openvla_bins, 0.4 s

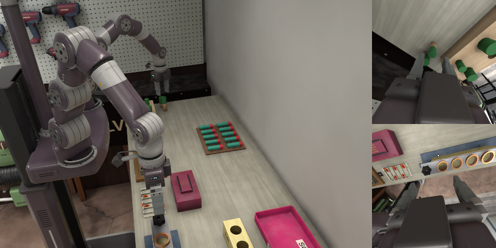R -81 202 875, 6 85 52, 18 50 -85, 94. L -127 -177 1706, 5 85 52, -75 38 -55, 47. Base. Camera 843, -6 -85 -52

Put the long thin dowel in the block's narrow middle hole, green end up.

128 128 128 128 128 128 255 130 139 138 128 128 128 128 128 128 128
